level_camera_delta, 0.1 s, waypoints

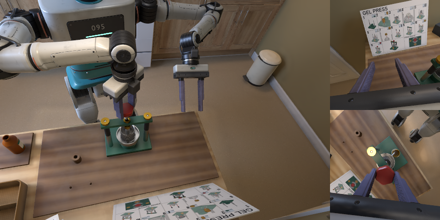R -68 570 400, -2 100 -1, 53 1 85, 52. L 178 605 450, 11 62 -77, -99 0 -15, 59. Base. Camera 860, 10 81 58, 99 -12 0

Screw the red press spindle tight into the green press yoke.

R501503502500500499495 L499500499500502500500 B500500500
